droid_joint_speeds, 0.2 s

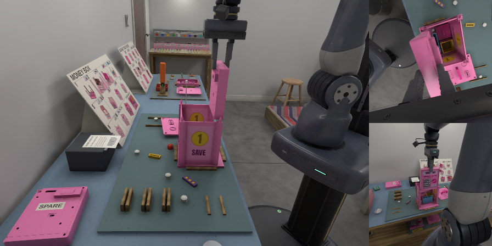R joints 33 8 91 0 81 -92, 354 -190 318, 0 0 -100, 86 -51 0, 26. Torso joints 506. Base. Camera 797 305 443, -49 -75 -44, -84 53 4

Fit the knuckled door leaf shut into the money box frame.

[0.01, 0.03, 0.10, 0.00, -0.13, -0.01, 0.85, 0.000, 0.000, 0.000, 0.00]
